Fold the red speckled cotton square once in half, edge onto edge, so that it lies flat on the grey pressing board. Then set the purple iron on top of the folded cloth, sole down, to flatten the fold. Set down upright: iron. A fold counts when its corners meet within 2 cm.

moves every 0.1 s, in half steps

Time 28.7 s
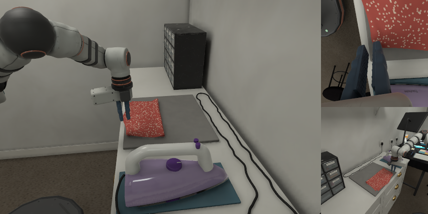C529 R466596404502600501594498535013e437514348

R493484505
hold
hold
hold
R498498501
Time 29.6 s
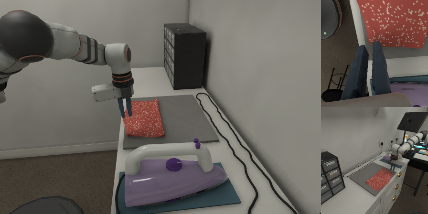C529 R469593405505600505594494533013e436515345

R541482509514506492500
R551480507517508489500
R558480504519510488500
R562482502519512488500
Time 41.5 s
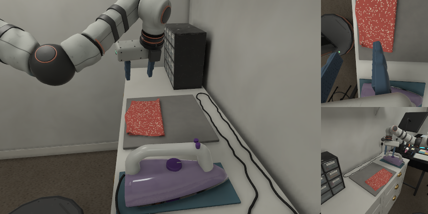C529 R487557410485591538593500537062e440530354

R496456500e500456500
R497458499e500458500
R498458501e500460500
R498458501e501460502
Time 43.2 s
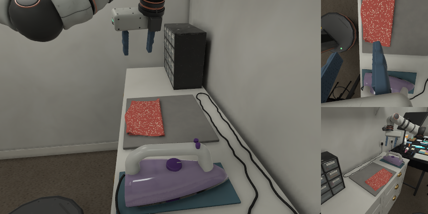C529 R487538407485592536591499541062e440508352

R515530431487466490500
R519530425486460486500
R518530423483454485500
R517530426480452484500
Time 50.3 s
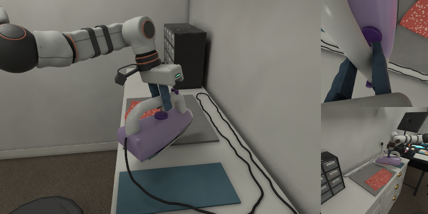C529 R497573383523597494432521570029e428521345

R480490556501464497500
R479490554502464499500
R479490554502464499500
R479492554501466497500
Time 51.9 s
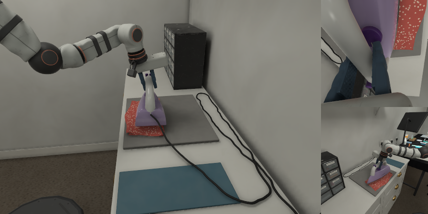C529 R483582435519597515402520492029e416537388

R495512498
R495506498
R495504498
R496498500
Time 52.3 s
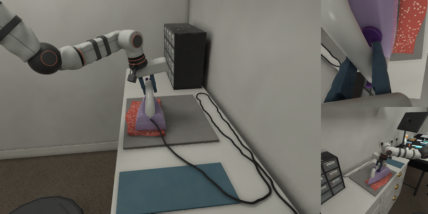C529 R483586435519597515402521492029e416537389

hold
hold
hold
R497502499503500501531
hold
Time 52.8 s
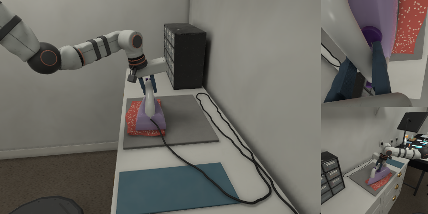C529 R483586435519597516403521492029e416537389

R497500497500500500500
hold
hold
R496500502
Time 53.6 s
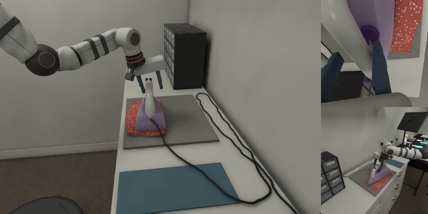C529 R481582434519597516403521492060e415538387

R470428486
R470418485
R474422485499500503536
R480442489
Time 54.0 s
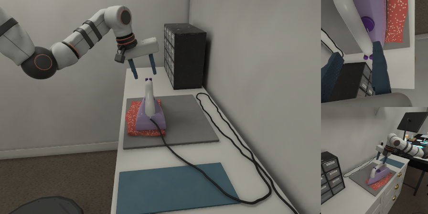C529 R475566431520597516403521492061e415539383

R489462494
R495482498500498500500
R496494500
hold
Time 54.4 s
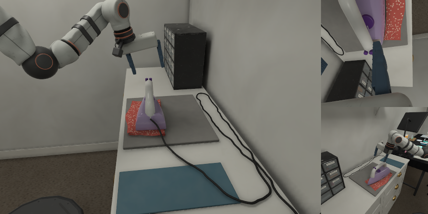C529 R474562430519597516403521492096e416538383

hold
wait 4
R500500500
R501502502
hold
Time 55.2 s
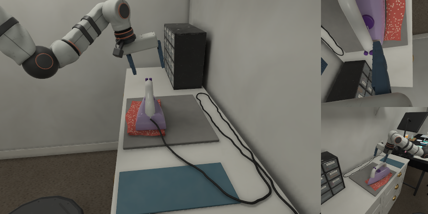C529 R475563430519597516403521492096e416538383

R498498501
hold
hold
hold
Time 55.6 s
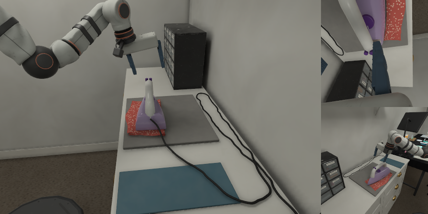C529 R475563430519597516403521492096e416538383

hold
hold
hold
hold
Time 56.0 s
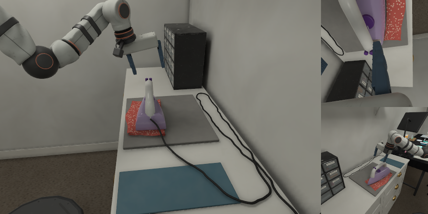C529 R475563430519597516403521492096e416538383

done
